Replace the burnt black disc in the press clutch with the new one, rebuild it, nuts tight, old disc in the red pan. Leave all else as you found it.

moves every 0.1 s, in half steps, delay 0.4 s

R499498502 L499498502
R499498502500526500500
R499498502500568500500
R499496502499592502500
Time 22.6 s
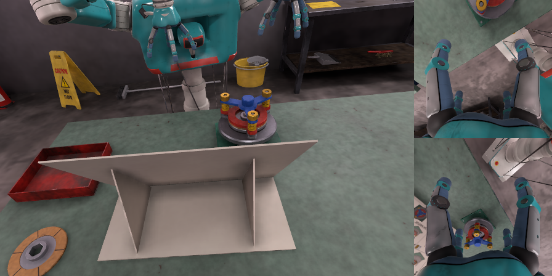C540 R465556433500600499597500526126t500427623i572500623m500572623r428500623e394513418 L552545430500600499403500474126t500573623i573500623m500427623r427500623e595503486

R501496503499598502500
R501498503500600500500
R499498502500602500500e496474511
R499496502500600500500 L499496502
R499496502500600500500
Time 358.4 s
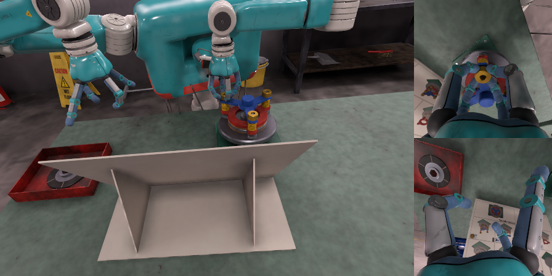C540 R432562365500600499588499452053t500467613i592500612m500533614r404500608e364523387 L505582401500600500492500600022t500517622i518500623m500482622r483500623e576531408

L497500501500596500500i482502491r519502490
L497500501500572500500i481502491r519502490
L497500501500542500500i481502491r519502490
Li481502491r519502490
Li481502490r519502490
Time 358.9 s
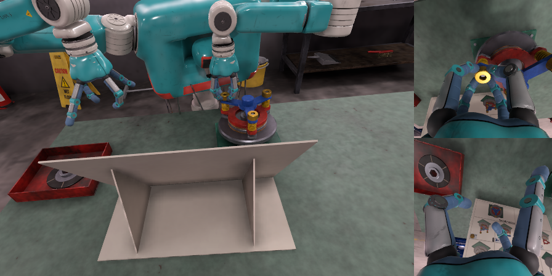C540 R432562365500600499588499452053t500467613i592500612m500533614r404500608e364523387 L505582401500600500583500556022t500518622i518500623m500483622r483500623e576534408

Li481502490r519502490
L499498502i481502490r519502490
Li481502491r519502490
Li481502491r519502490
Li481502491r519502490
Li481503490r519502490
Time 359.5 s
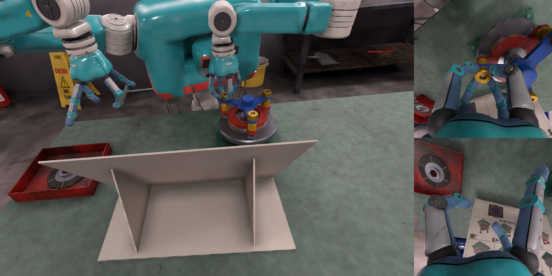C540 R432562365500600499588499452053t500467613i592500612m500533614r404500608e364523387 L505582401500600500594500533022t500518622i518500623m500483622r483500623e576535408

L499498502i481503490r519503490
Li481503490r519503490
Li481503491r519503490
Li482502492m500516492r518502491
L499498502500496500500t500494497i491501496m500508496r509501496
L497500501500488500500t500501500i499500500m500500501r500500501
L496500502500474500500t500502500i501500500m500499500r498500500
L496500502500458500500t500502500i503500500m500497500r497500500
L499500502498434499500t500503499i504500499m500496499r497500499
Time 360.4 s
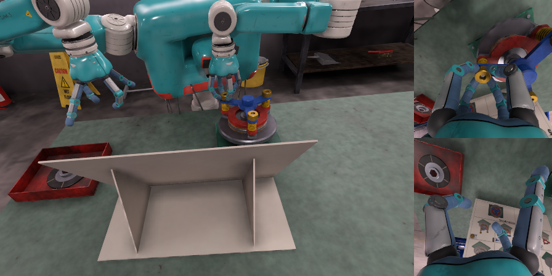C540 R432562365500600499588499452053t500467613i592500612m500533614r404500608e364523387 L505582401500600500594500533022t500518622i518500623m500482622r483500623e576535408

L499496502498406499500t500504500i506500500m500495500r495500500
L501494503500390500500t500504501r495500500
L502494501500386500500i503500500m500497501
L502494501500386500500r498500500
L502494501500386500500
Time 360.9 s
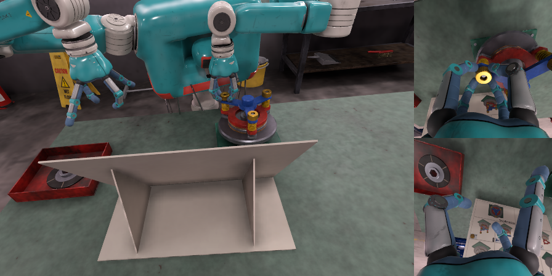C540 R432562365500600499588499452053t500467613i592500612m500533614r404500608e364523386 L505582401500600500572500569029t500522622i521500623m500479622r479500623e576534408

L502496501501386498500m500499500
L501498503501386498500
L499498502498386499500
L499496502498386499500
L500496500500386500500
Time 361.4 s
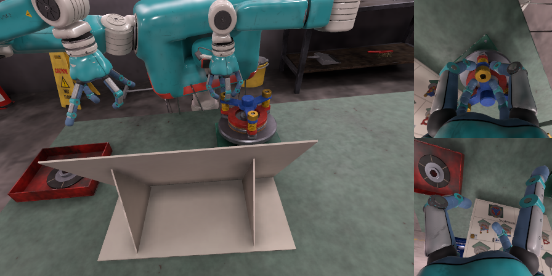C540 R432562365500600499588499452053t500467613i592500612m500533614r404500608e364523386 L505581401500600500474500596036t500525623i525500623m500476623r475500623e576531408

L500498500500386500500
L501498503498386499500
L501498503498386499500
L499498502500386500500
L499498502500384500500
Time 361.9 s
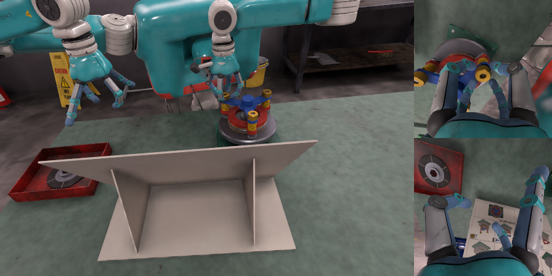C540 R432562365500600499588499452053t500467613i592500612m500533614r404500608e364523386 L506581401500600500403500523037t500525623i525500623m500475623r475500623e576528409

L500498500500384500500
L500498500501386498500e500476504
L499498502501386498500
L499496502498386499500
L501498503498386499500
